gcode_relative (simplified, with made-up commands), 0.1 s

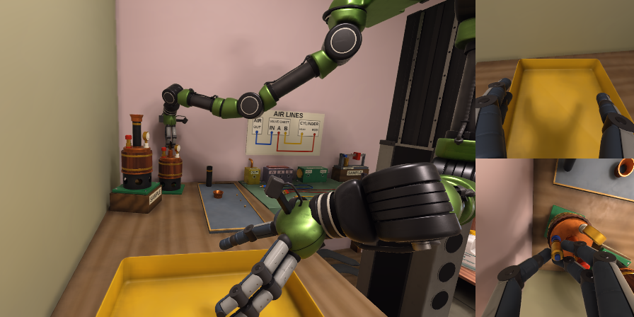R 674 -584 213, 0 2 -100, -27 96 2, 4, tips 0 -11 145, 12 18 146, -12 2 145. L 565 267 149, 81 -12 -58, -16 -99 -3, 126, tips 0 75 145, 12 -74 147, -12 -74 147. Base. Camera 640 551 361, -25 -95 -18, -97 25 6

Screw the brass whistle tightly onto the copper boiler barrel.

T1 G91 G1 X-0.5 Y-0.2 Z1.3 A-0.2 B-0.1 C-8.4 S0.0
